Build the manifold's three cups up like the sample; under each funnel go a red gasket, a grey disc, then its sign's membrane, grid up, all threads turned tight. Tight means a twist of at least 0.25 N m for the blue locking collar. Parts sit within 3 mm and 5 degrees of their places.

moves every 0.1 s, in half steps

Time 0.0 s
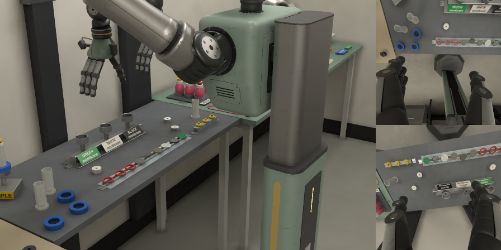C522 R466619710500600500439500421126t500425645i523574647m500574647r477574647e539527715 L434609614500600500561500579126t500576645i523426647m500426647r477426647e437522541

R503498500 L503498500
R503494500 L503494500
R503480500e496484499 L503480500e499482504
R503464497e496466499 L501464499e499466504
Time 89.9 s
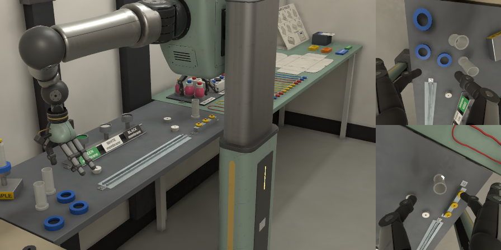C522 R505669773502600499600497491091t500445645i523600631m500553647r477603629e566558769 L402664588500600500417500555066t500542641i523397629m500459642r477399630e416560524

R511506506503492500500i500502498
R503500500500498500500
hold
hold
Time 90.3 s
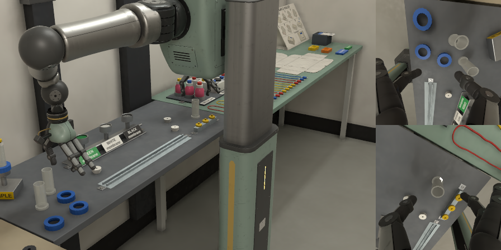C522 R507669774502600499600497494091t500445645i523603629m500553647r477603629e567559769 L401664588500600500417500555066t500542641i523397629m500459642r477399630e416560524

hold
hold
R500500497
hold
R500498497
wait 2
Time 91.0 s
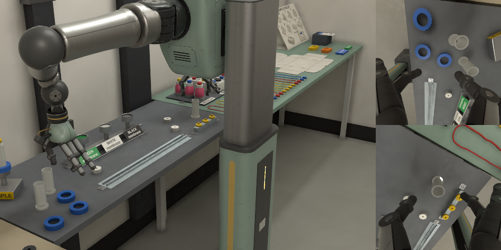C522 R506669774503600499600497494091t500445645i523603629m500553647r477603629e567559769 L401664588500600500417500555066t500542641i523397629m500459642r477398630e416560524

hold
R501512499t500503500m500497500
R501528499t500507500m500493500
R501544499t500510500m500490500
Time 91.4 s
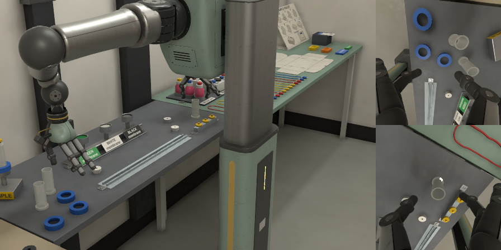C522 R506674774503600500600497494083t500448645i523603629m500549647r477603629e565559770 L401664588500600500417500555066t500542641i523397629m500459642r477398630e416560524

R500554500t500510500m500489500e477520505
R501552499t500508500m500488500e479526504
R501542499t500506500m500488500e482516504
R501526499t500505500m500488500
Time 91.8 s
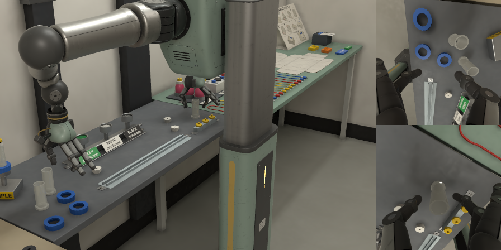C522 R506685774503600499600497494061t500457645i523603629m500536647r477603629e561563771 L401664588500600500417500555066t500542641i523397629m500459642r477398630e416559524

R501514499t500506500m500488500
Rt500508500m500488500
Rt500510500m500489500
Rt500512500m500495500
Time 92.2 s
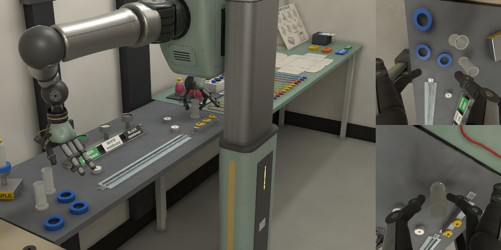C522 R506686774503600500600497494040t500465645i523603629m500523647r477603629e560564771 L401664588500600500417500555066t500542641i523397629m500459642r477398630e416559524

Rt500512500m500495500
Rt500512500
Rt500504499i500499501m500492498r500499501
R501488499t500508497i500495504m500482493r500495504
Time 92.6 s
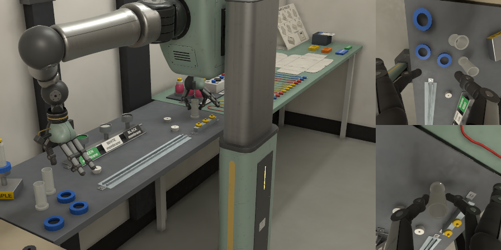C522 R506685774503600500600497494030t500473645i523602629m500521647r477603629e560564771 L401664588500600500417500555066t500542641i523397629m500459642r477398630e416559524

R500478497t500513495i500494505m500472488r500494505
R489466488500504500500t500516494i500494505r500494505
R476456476500508500500t500517494i500494505m500475489r500494505
R460454458500508500500i500494505r500494505
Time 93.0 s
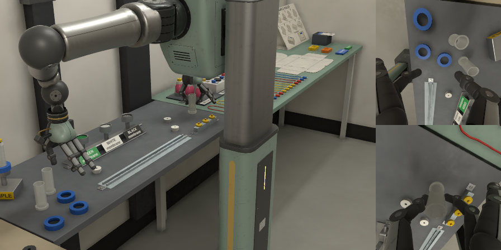C522 R503678770502600500599498490027t500473645i523595635m500518646r477595635e561562771 L402664588500600500417500555066t500542641i523397629m500459642r477398630e416559524

R444456442500508500500i500493505r500493505
R436460434500510500500i500493504r500493504
R431462428500510500500i500495503r500493504
R429466427499508499500i500494503r500493504e412490510
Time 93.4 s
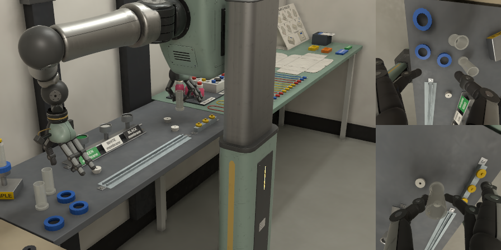C522 R488669755502600500598498483027t500473645i523588640m500518646r477587640e550561773 L401664588500600500417500555066t500542641i523397629m500459642r477398630e416559524

R428468425499508499500i500493504r500493504e404484507
R426470427500508500500r500493504e400488500
R429472427500510500500i500495503e403488494
R428474425499510501500
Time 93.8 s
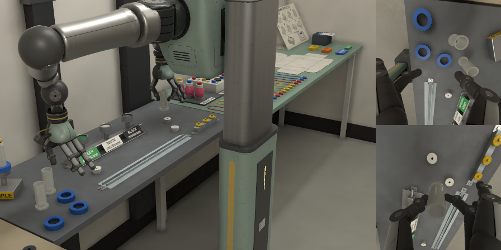C522 R471663739503600499597497476027t500473645i523581644m500518646r477580644e528558773 L401664588500600500417500555066t500542641i523397629m500459642r477398630e416559524

R428476425499508501500
R428476425500508500500
R426478427500510500500
R428480425499510501500e402486461
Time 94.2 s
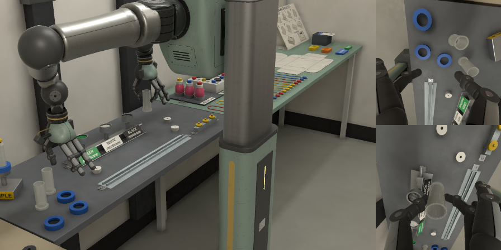C522 R454658723503600499595497469027t500473645i523580645m500518646r477579645e506558767 L401664588500600500417500555066t500542641i523397629m500459642r477398630e416559524

R428480425499508501500e403480452 Le496498504
R428480425500508500500e405474445
R428482425500508500500e408472436
R426482427500510500500e416484433
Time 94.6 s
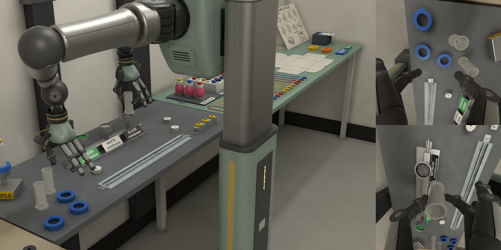C522 R437654706503600499593497463027t500473645i523580645m500518646r477579645e485552755 L401664588500600500417500555066t500542641i523397629m500459642r477398630e416559524

R428486425499510501500e425484431
R428488425499508501500e428480422
R426488427499508501500e434490420
R429490427500508500500
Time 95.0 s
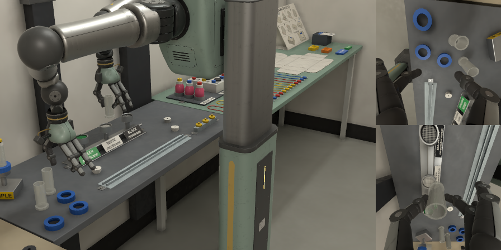C522 R421652689503600498590497457027t500473645i523580645m500518646r477579645e469549738 L401664588500600500417500555066t500542641i523397629m500459642r477398630e416559524

R429492427500510500500
R429498427499510501500
R433504431500508503500
R443510441500508503500
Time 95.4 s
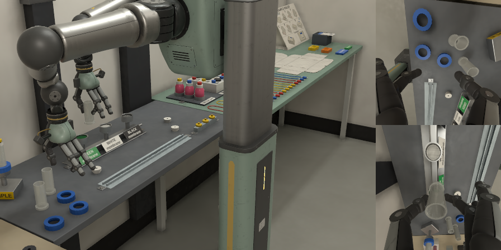C522 R405652673502600498587497451027t500473645i523580645m500518646r477579645e458552718 L401664588500600500417500555066t500542641i523397629m500459642r477398630e416559524

R457514455500510500500
R474518473500510500500
R489518486500508503500
R499510496
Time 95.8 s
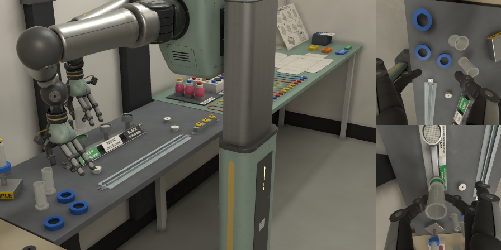C522 R399657668502600498583497445027t500473645i523580645m500518646r477579645e455556707 L401664588500600500417500555066t500542641i523397629m500459642r477398630e416559524

hold
hold
R503498500500500500500
hold
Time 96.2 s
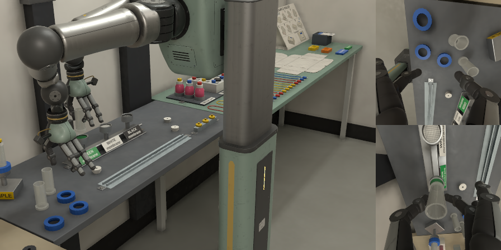C522 R399657668502600498583497445027t500473645i523580645m500518646r477579645e455557707 L401664588500600500417500555066t500542641i523397629m500459642r477398630e416559524

R503498500
hold
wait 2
R504498504
hold
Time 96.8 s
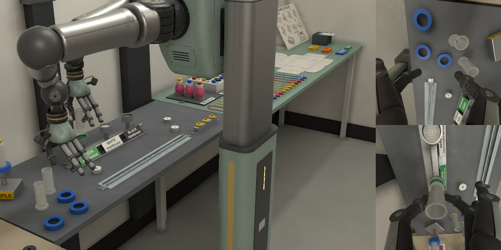C522 R399657668502600498583497445027t500473645i523580645m500518646r477579645e455557707 L401664588500600500417500555066t500542641i523397629m500459642r477398630e416559524

hold
hold
R504508499
R504520499
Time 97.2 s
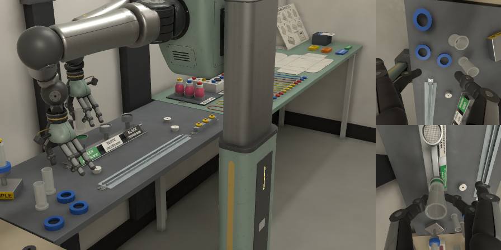C522 R399657668502600498583497445027t500473645i523580645m500518646r477579645e455557707 L401664588500600500417500555066t500542641i523397629m500459642r477398630e416559524

R503526500
R501524501
R503518500
R503508500
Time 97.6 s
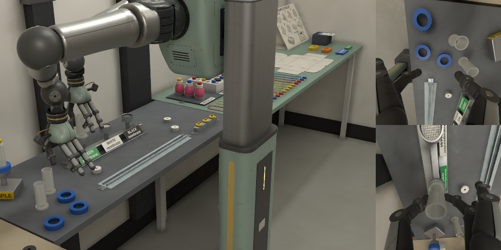C522 R399663668502600498583497445027t500473645i523580645m500518646r477579645e455561706 L401664588500600500417500555066t500542641i523397629m500459642r477398630e416559524

R503502500
hold
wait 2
Lt500505503m500496503
R504498501 Lt500516506m500485505
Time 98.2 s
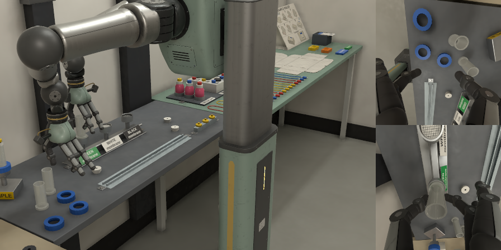C522 R399663668502600498583497445027t500473645i523580645m500518646r477579645e455561706 L401664588500600500417500555071t500545642i523397629m500456644r477398630e416559524

Lt500525506m500477505
Lt500525503m500473502
hold
Lt500510499
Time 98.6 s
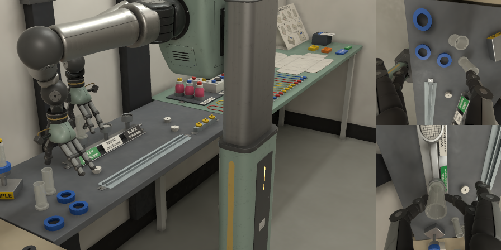C522 R399663668502600498583497445027t500473645i523580645m500518646r477579645e455561706 L401664588500600500417500555126t500570647i523397629m500427647r477398630e416559524

Lt500507498
hold
Rt500513496m500481493r500499500 Lt500501499m500502500r500499499
R503496500t500504499m500493498 L503498500499500499500t500496499m500505499
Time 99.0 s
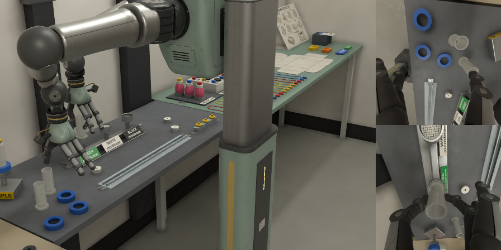C522 R399663668502600498583497445028t500473645i523580645m500518646r477579645e455561706 L401664588500600500417500555126t500574645i523397629m500427647r477398630e416559524

R503494500t500499500m500500499r500501500 Lt500492500m500508500
Rm500500499r500501500 L503498503499500499500t500490499m500510499
Rt500499500m500500499 Lt500490500m500510500
Rt500499500m500501500 L501498501499500499500t500491500m500511500
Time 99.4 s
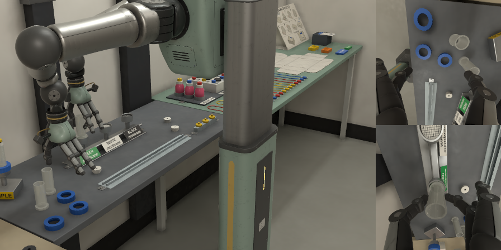C522 R399663668502600498583497445032t500471645i523580645m500520646r477580645e455561706 L401664588501600499417502555106t500563645i523397629m500440647r477399631e414559525

R504494501t500497500m500502500 Lt500493500m500504500
R504480501t500493500i500508496m500509500r500507496 Lt500494500m500504500
R503462500t500490500i500513492m500513500r500513493 Lt500504500m500503500r500499499
R503442500t500488500i500512493m500515500r500514492 Lt500500501i500502502m500510501r500501501
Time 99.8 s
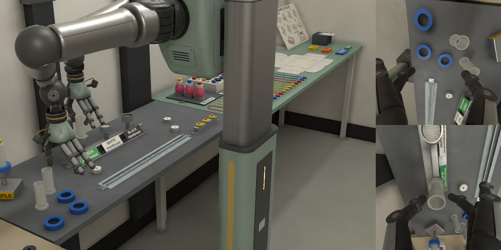C522 R399657668502600498583497445047t500464645i523588640m500530646r477588640e455558707 L401664588502600499417502555097t500560646i523397629m500445647r477399631e414559526

R508432506t500488500i500514490m500514500r500512492 Lt500502500i500501500m500501500r500498498
R538448528t500492500r500507494 Lt500496499
R568474551t500496500e530460580 Lt500497499m500501499r500498498
R585492565t500499500i500505496r500504496e538458586 Lt500494500i500499499m500508500r500500499
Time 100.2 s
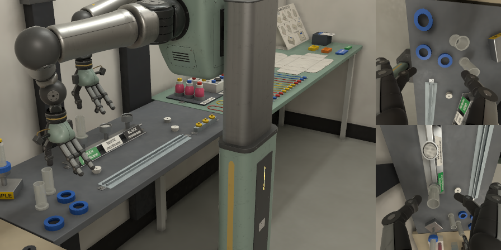C522 R409648675502600498583498445067t500456645i523599632m500540646r477594636e459550718 L401664588502600499417502555092t500557645i523402633m500448647r477400631e414559526

R592500567t500502500 Lt500498500i500496496m500499500r500498498
R589504564i500503497r500505496 Li500496496r500496496
R585506562 Lr500497498
R587506564t500501500
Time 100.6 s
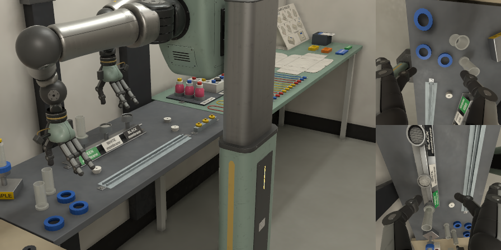C522 R428650690502600498583498445066t500457645i523600632m500541646r477596635e470546738 L401664588502600499417502555092t500556645i523402633m500447647r477400632e414559525

R587508564i500504497r500504497 Li500493494r500496497
R588508565r500504497 Lr500498498
R589510564i500503497r500504497e570496563 Li500496496
R588510565i500501499r500504496e571494554 Lr500499499
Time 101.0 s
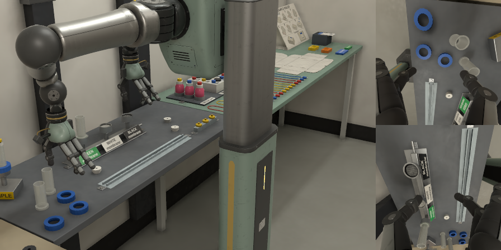C522 R447652704502600498583497445066t500457645i523603629m500541646r477600632e485546754 L401664588502600499417502555091t500555645i523398630m500446647r477400631e414559525

R587510564e580510554
R587510564e590518555 Li500496497r500497497
R587510564 Li500496496
R588512565
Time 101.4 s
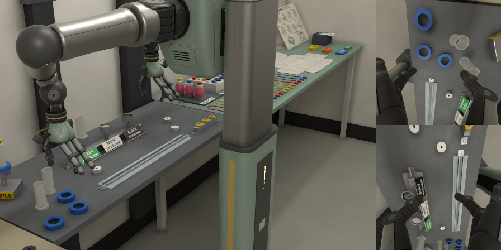C522 R466654718502600498583497445066t500457645i523603629m500541646r477602629e505548766 L401664588502600499417502555091t500555645i523398630m500446647r477400631e414559525

R589514567 L501500501i500499499r500497497
R585512565 L493498510
R585514562 L483498519
R587516564503500500500e616510511 L470498532
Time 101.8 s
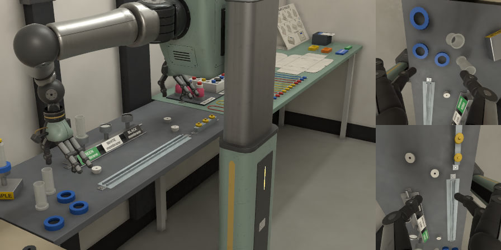C522 R485658732502600498583497445066t500457645i523603629m500541646r477602629e531551773 L398664591502600499417502555092t500555645i523397629m500446647r477400631e412559528

R584516564 L461500540
R582514562 L452504549
R582516559 L448506553
R570516549 L454510547
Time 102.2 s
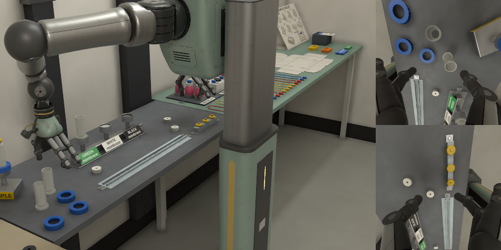C522 R503661746502600498583497445066t500457645i523603629m500541646r477602629e559555771 L387665602502600499417503555092t500555645i523397629m500446647r477400631e403559539

R554516539 L464512535
R536514526 L477514519
R524510516 L489516508
R513506507 L496510501
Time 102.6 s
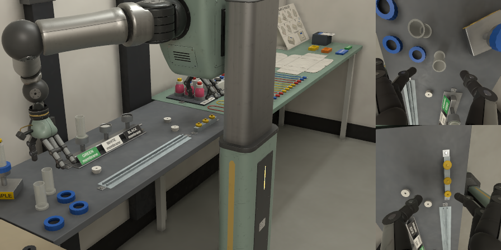C522 R509664751502600498584498445066t500457645i523603629m500541646r477602629e571558768 L383668606502600499417503555092t500555645i523397629m500446647r477400631e399560546

hold
hold
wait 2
R500498497
R499498496 L501498501
